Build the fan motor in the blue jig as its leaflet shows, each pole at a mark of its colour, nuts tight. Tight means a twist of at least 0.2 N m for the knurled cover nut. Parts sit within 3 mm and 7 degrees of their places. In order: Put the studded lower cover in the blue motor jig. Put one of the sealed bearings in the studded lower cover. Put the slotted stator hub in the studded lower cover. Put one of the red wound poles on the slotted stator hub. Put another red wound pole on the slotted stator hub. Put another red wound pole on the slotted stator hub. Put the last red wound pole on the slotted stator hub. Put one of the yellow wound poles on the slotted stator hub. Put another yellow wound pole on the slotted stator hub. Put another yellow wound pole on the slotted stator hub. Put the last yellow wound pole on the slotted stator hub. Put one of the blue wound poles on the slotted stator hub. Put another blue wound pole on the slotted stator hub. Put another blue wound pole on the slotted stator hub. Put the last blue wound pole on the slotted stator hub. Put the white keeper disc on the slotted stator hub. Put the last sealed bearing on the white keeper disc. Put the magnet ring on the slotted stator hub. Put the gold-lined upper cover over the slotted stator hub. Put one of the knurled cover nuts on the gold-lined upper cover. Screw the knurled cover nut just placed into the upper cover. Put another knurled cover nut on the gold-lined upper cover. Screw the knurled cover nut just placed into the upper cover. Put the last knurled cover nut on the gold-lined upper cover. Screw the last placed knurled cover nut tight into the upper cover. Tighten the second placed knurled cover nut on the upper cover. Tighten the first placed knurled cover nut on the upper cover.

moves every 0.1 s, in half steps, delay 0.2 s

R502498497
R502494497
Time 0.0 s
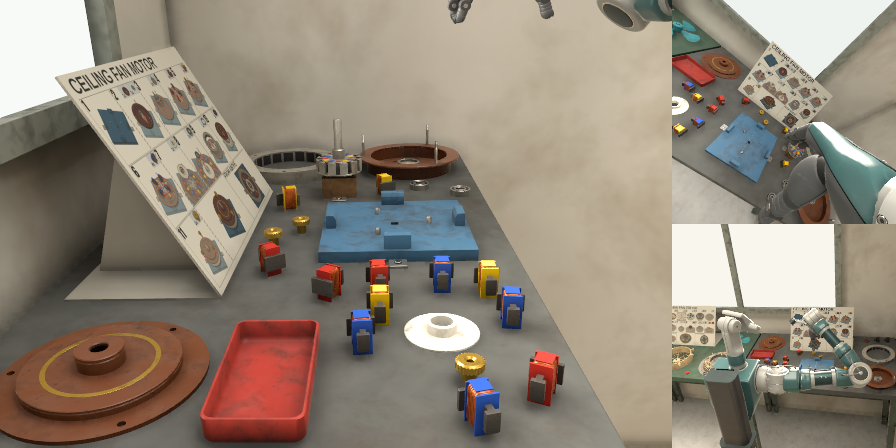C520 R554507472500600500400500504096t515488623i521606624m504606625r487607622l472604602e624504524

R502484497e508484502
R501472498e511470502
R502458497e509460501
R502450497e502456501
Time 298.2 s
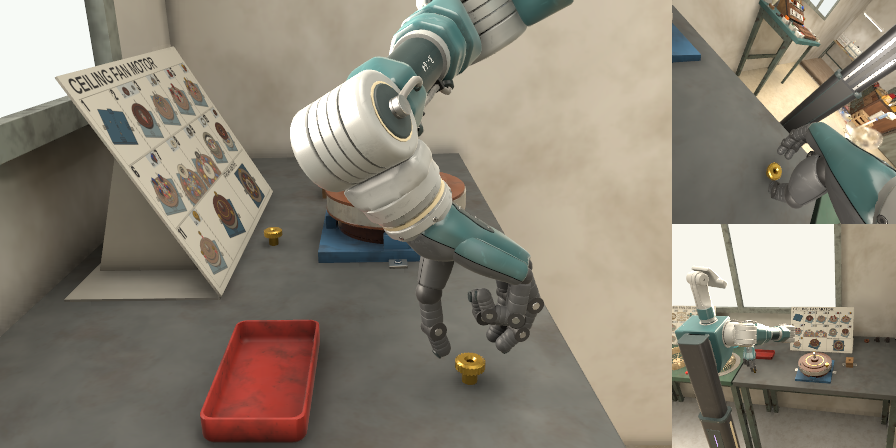C520 R524572370500600500598500520039t515520625i524573626m507575626r490540566l479540559e535506430

R502524497t500506500i500494500m500495500
R501524498t500505500i500494500m500494500
R501516498t500505500i500494500m500495500
Rt500505500i500494500m500494500
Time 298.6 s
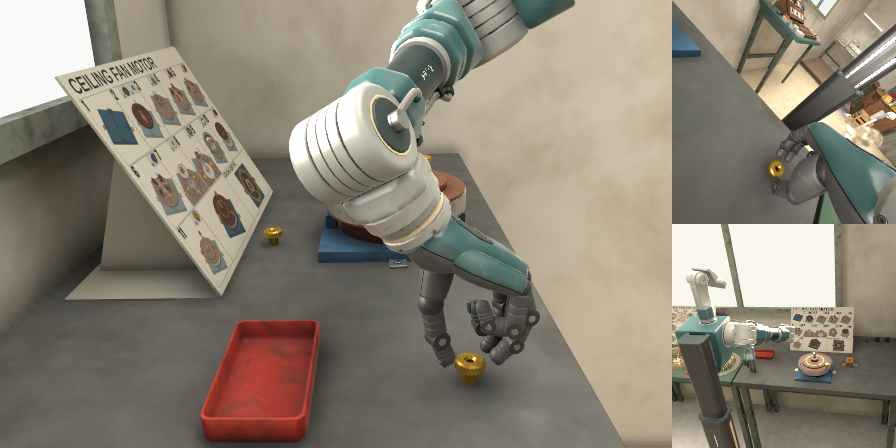C520 R524575370500600500598500520028t515526625i524568626m506569626r490540566l479540559e536507429

Rt500501500i500499500m500494500
Rt500505498i499497499m500498499
Rt501513496i499494498m500496498r500501498l500500498
Rt501518495i499492498m500495497r500500497
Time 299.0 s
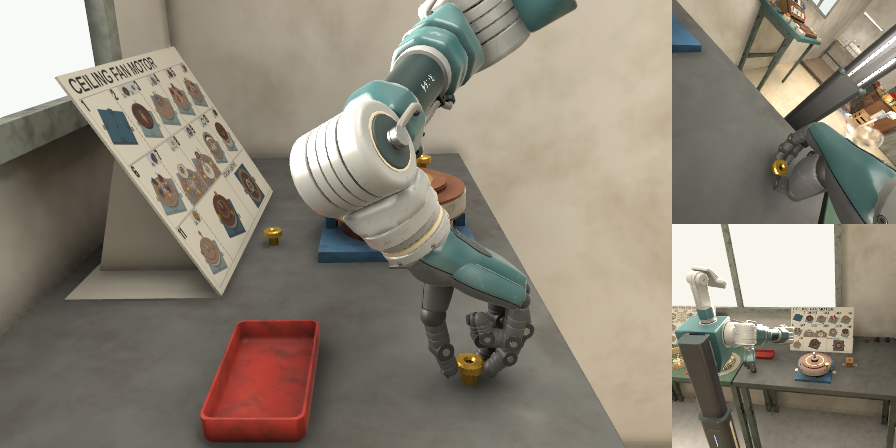C520 R524577370500600500598500520020t515528625i524563626m506563626r490540566l479540559e536508428

R502490508500496500500t501513496i499494498r500500497l501500497
R504476525500486500500i499493498r500500497
R504464558500472500500r500500497l501501498e493454540
R505456588500454500500r500500497l501501498e489422556
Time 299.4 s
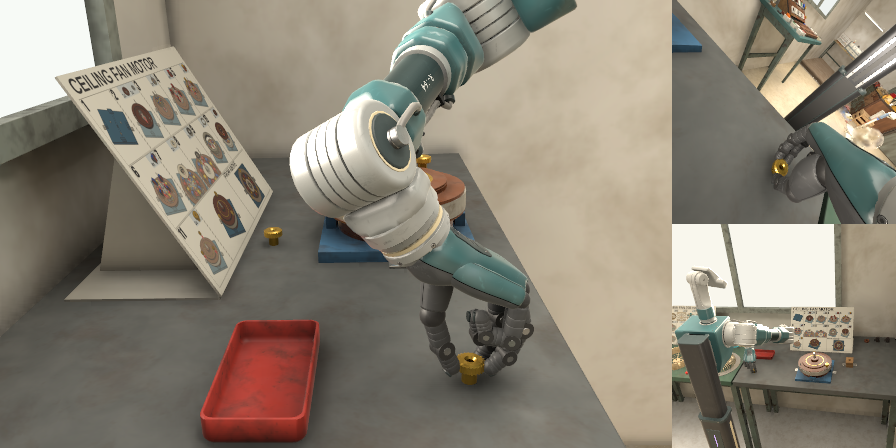C520 R524576371500600500597500522018t515531624i524562626m506564626r490540563l479540557e536507430

R505454611500444500500t502514496m500493497r500500497l500500498e497410570
R506452621500438500500t502516496i498492498m500492497l500500498e507404573
R506452626502436501500t502518495i498491497r500501497l500500498e522412575
R506450626503434499500l500501498e532408574
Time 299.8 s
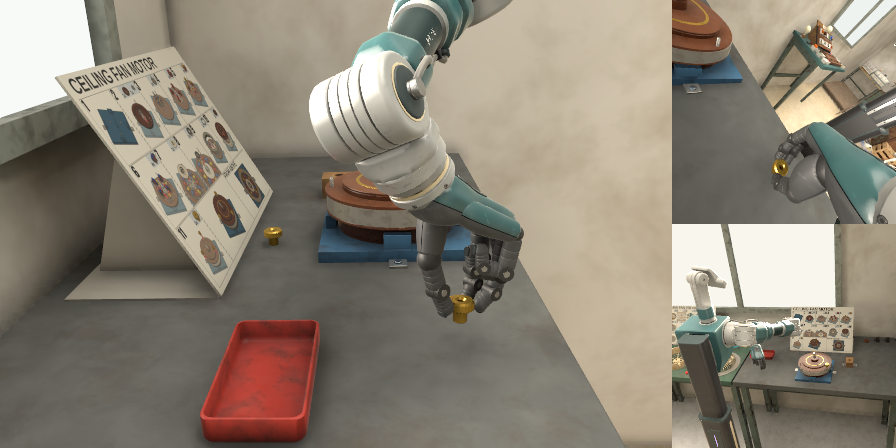C520 R524567390500600499585501553017t515530624i524562626m506564625r490540559l479540554e536489444

R506452626503434499500e549416579
R504452625501436498500r500501499l500501499e568428583
R505452623501436498500e587442585
R506454619502438501500e608460585
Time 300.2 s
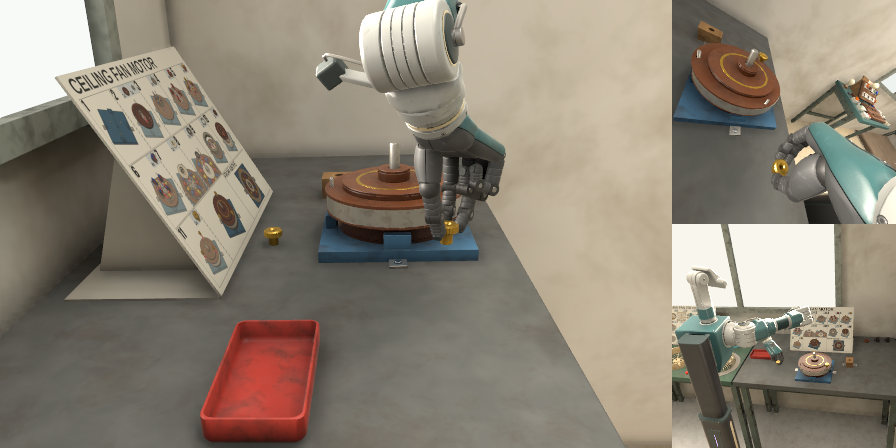C520 R525558417499600499551501586017t515531624i524562626m506564625r490541557l478541552e546472461

R506468602502446501500m499491496r499501499e607480571
R505492579502458501500
R501506547502474501500
R501510519
